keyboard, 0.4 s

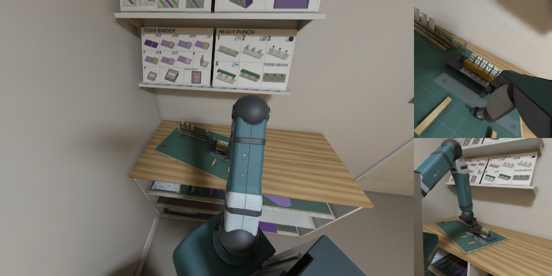R 127 742 587, -20 97 10, 40 -2 92, 15, tips 15 25 124, 15 67 125, 6 44 64. Base. Head -30 44. Camera 770, 0 69 73, 100 0 0

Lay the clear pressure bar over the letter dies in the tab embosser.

> r57 w4 x14 thumb 0 -6 2 index -1 6 3
